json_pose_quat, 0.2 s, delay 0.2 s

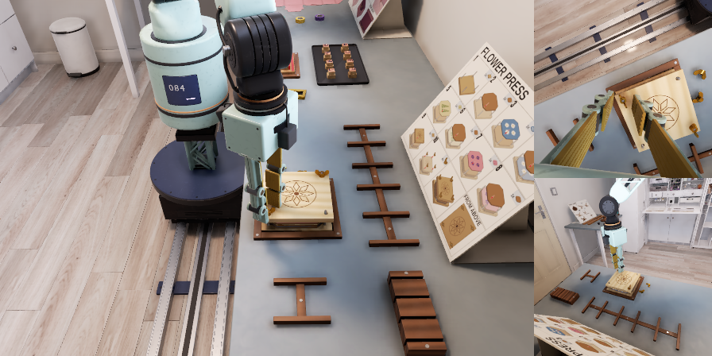R 863 327 75, -1 0 -100, -86 52 0, 40. Base. Camera 1473 364 674, -75 -4 -65, -2 100 -4
{"arm": {"position": [0.863, 0.327, 0.075], "rotation": [0.002, 0.492, -0.870, -0.002], "gripper": 0.040}, "base": [0.000, 0.000, 0.000]}

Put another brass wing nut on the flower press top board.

{"arm": {"rotation": [0.000, 0.589, -0.808, 0.000], "gripper": 0.039}}
